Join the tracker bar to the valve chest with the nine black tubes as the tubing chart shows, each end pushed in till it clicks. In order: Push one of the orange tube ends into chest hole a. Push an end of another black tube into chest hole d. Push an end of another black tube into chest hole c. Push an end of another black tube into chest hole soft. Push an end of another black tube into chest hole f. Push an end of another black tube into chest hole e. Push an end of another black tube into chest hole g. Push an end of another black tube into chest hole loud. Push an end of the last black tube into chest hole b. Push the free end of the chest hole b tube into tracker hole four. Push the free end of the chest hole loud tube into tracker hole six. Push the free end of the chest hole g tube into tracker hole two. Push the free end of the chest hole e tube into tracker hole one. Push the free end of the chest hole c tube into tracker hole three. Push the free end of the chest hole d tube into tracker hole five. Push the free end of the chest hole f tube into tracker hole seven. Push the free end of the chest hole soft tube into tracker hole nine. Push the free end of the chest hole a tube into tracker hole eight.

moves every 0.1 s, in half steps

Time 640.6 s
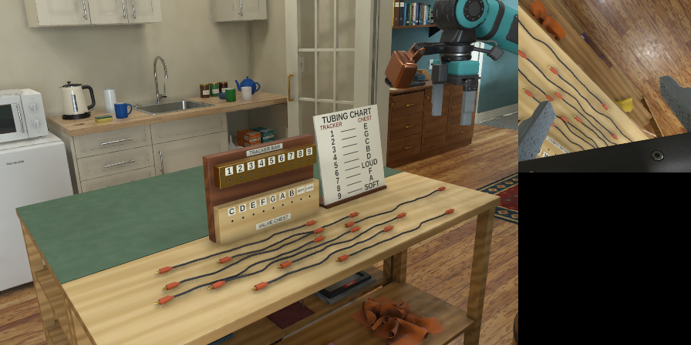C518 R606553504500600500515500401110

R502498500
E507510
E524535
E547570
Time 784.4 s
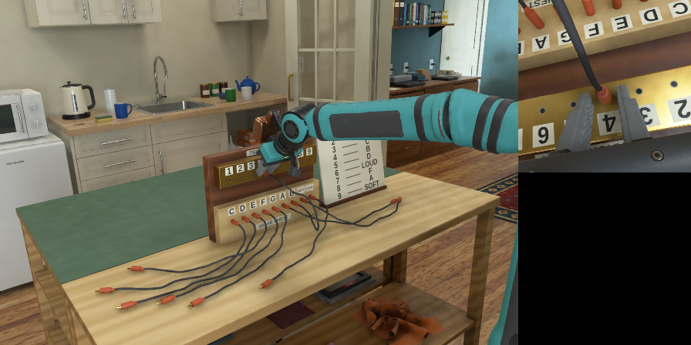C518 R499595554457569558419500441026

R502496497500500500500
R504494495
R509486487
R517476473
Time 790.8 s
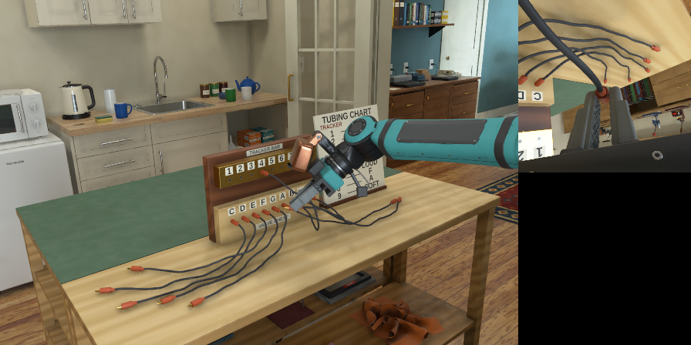C518 R516599502426567501498499400012

R539454607502574500500
R534460614502574500500
R528466619502574500500
R523472624502574499500
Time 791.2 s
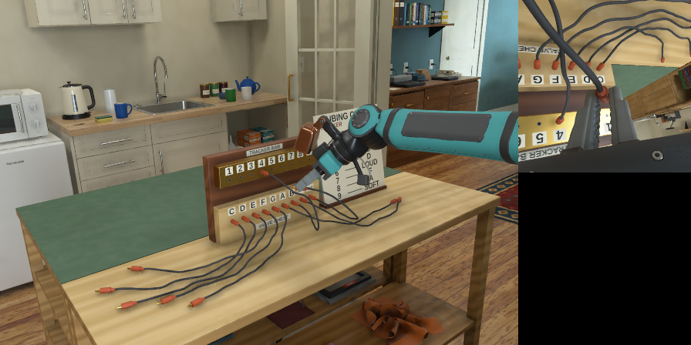C518 R521593519432567529460499408012

R517478630503574501500
R508484639503574501500
R498490645503570501500
R488498645503558500500
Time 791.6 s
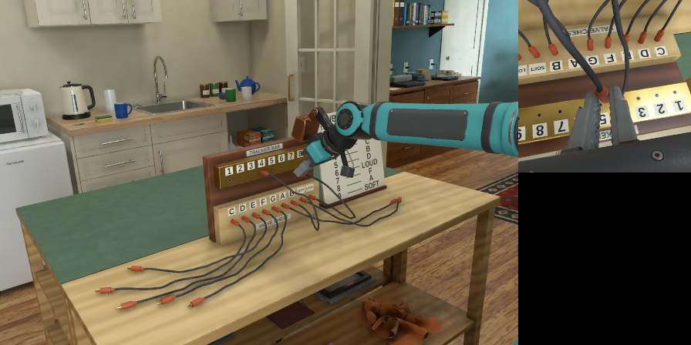C518 R522591540448567552429499430012

R479508639503542500500
R473518616501524499500
R474522589501512498500
R480520555
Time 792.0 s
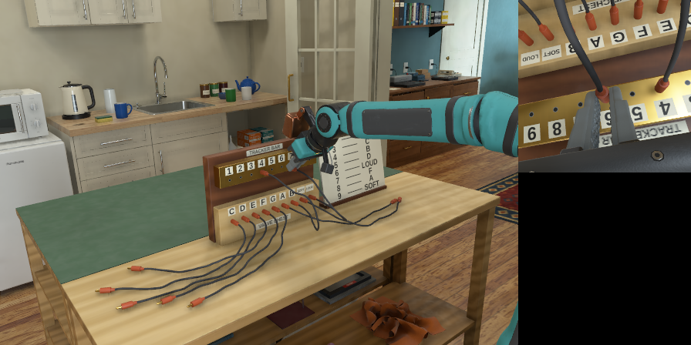C518 R518593557456567559420500441012

R489510529
hold
R500500503
hold
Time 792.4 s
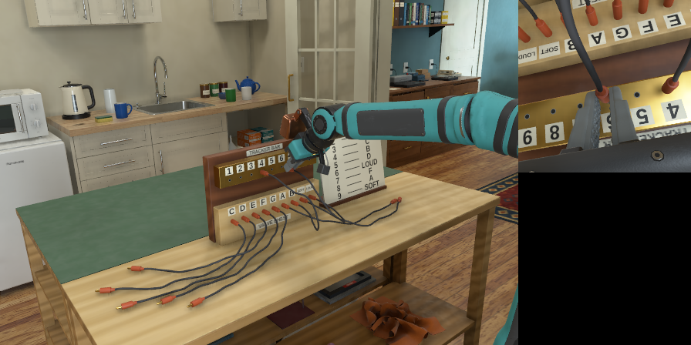C518 R517595560456567560419500441012

hold
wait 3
R500498500
R498498503
R494498508
